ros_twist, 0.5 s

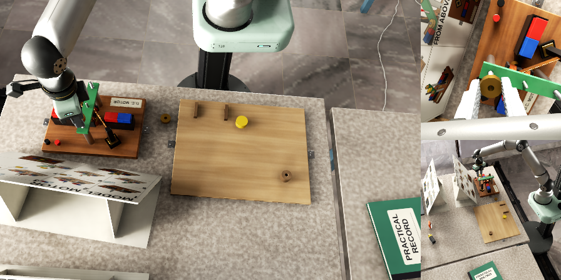R 469 -405 152, 0 0 -100, -96 -28 0, 27. Base. Camera 911 -157 923, -43 8 -90, 5 100 6

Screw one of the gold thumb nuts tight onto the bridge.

twist: {linear: {x: 0.000, y: 0.000, z: -0.019}, angular: {x: -0.01, y: -0.02, z: 0.00}}
gripper: {position: 0.000}
cmd_vel: {linear: {x: 0.000, y: 0.000}, angular: {z: 0.000}}
